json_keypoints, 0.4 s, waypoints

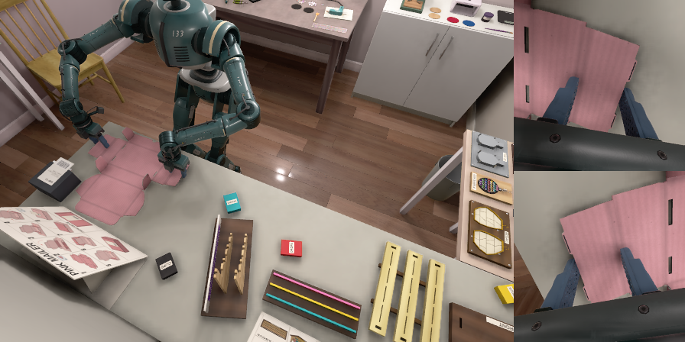R 514 -175 20, -2 10 -99, -9 99 11, 51. L 477 220 19, 0 -9 -100, -11 99 -9, 50. Base. Camera 884 806 976, -49 -26 -83, -47 88 1
{"right": {"points": [516.4, -187.3, 139.2, 517.3, -209.9, 16.1, 511.2, -139.6, 23.6]}, "left": {"points": [476.4, 231.0, 138.5, 473.1, 254.7, 15.8, 480.6, 185.1, 22.3]}, "base": [0.0, 0.0, 0.000]}

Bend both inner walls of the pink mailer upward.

{"right": {"points": [514.2, -162.9, 197.9, 515.0, -177.5, 73.7, 508.8, -108.4, 85.4]}, "left": {"points": [477.8, 207.0, 197.2, 475.6, 223.2, 73.3, 483.0, 154.6, 83.8]}, "base": [0.0, -0.1, 0.000]}
